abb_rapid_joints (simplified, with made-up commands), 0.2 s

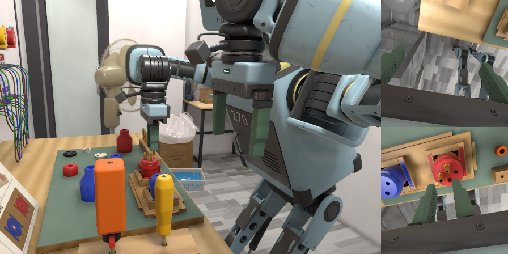R joints 124 15 -93 106 -82 88 -90, 415 -5 137, 0 0 -100, 0 -100 0, 24. L joints 135 71 -81 124 -67 109 -123, 360 333 256, -1 0 -100, 0 -100 0, 110. Torso joints 421. Base. Camera 593 705 383, -37 -90 -25, -93 37 5
T_ROB_R: MoveAbsJ [124.2,15.5,-92.6,105.8,-81.8,87.5,-90.1], v10, fine, tool0;
T_ROB_R: g_MoveTo 24.4;
T_ROB_L: MoveAbsJ [135.4,71.4,-81.4,124.4,-67.4,109.4,-122.7], v10, fine, tool0;
T_ROB_L: g_MoveTo 110.0;
Set_torso [421.0];
Set_base [0.0,0.0,0.0];

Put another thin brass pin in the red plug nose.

T_ROB_R: MoveAbsJ [125.6,21.3,-90.9,110.8,-80.0,89.3,-90.7], v200, fine, tool0;
T_ROB_L: MoveAbsJ [135.5,71.2,-81.4,124.4,-67.4,109.4,-122.5], v10, fine, tool0;
